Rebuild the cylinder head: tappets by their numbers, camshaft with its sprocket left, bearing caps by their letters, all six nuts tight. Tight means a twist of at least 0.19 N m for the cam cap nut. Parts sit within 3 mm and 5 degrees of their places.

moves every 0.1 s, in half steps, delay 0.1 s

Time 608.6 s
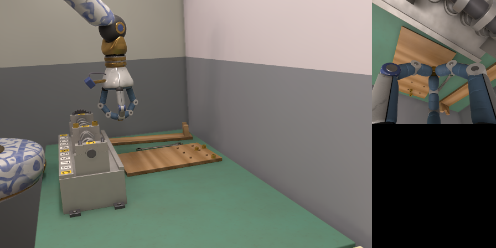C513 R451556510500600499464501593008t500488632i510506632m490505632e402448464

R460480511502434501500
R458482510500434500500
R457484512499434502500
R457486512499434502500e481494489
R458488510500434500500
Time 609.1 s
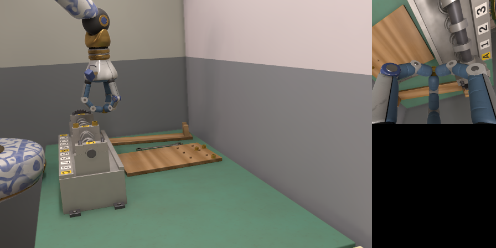C513 R440551513500600499415500553008t500488632i510506632m490505632e394445463

R456492510500434500500
R455494512499434502500
R453498513499434502500
R448500513501440503500
R443502516502450501500
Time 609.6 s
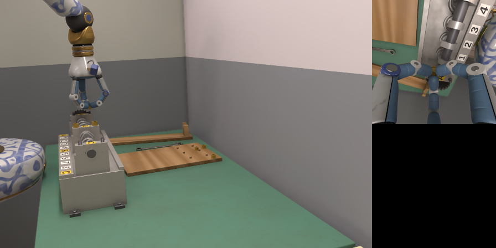C513 R427549517500600498400500492008t500488632i510506632m490505632e390444460

R450506514500468500500
R462508510t500502498i497498498m503499498
R479506505501498503500
hold
Rt500502499m503498498
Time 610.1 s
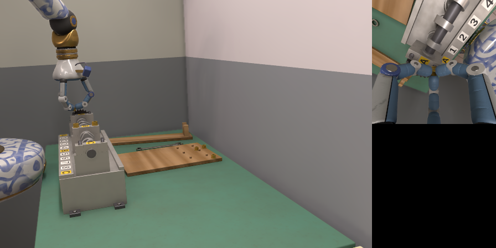C513 R416551520500600499406500467008t500488631i510506632m490506632e389444458

hold
hold
R500502500
R500504500
R500506500
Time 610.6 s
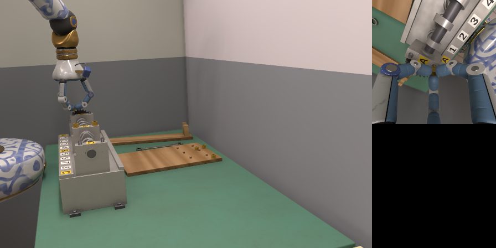C513 R416551520499600499405499467008t500487632i510506632m489505632e390444458

R500506500
R500506500
R500504500
R501502498
hold
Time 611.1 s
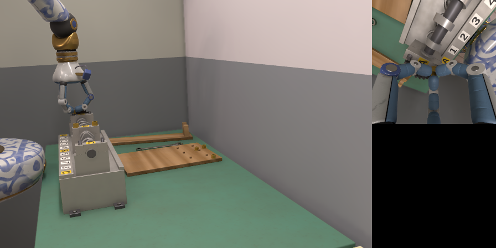C513 R416553520499600499405499467008t500488632i510506632m489505632e390444459

R500500500t500503499i496498498
Ri497498498
R500500500500502500500
R500500500500514500500
R500500500500532500500
